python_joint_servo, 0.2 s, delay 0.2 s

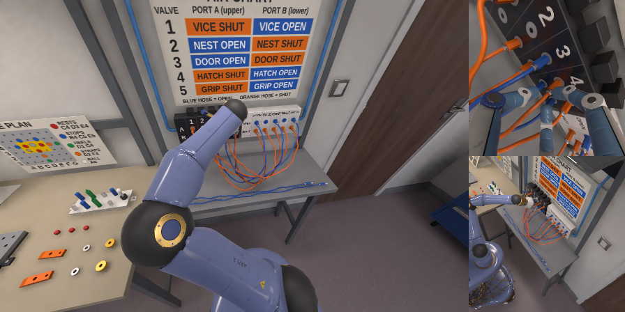R joints 102 -47 73 104 79 55 12, 615 76 258, 76 4 -65, 37 -85 38, 22, tips 0 -21 145, 15 9 147, -17 9 146. Torso joints 425. Base. Head -10 41. Camera 24 136 617, 74 -13 -66, -18 -98 0
arm.servo_j([1.784, -0.822, 1.267, 1.820, 1.375, 0.963, 0.214])
arm.gripper.move(0.022)
arm.move_thumb(0.000, -0.021, 0.145)
arm.move_index(0.015, 0.009, 0.147)
arm.move_middle(-0.017, 0.009, 0.146)
torso.move(0.425)
base.move(0.000, 0.000, 0.000)
head.move(-0.176, 0.717)

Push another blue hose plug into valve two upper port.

arm.servo_j([1.683, -0.814, 1.131, 1.855, 1.311, 1.025, 0.237])
arm.gripper.move(0.020)
arm.move_thumb(0.000, -0.018, 0.146)
arm.move_middle(-0.016, 0.009, 0.147)
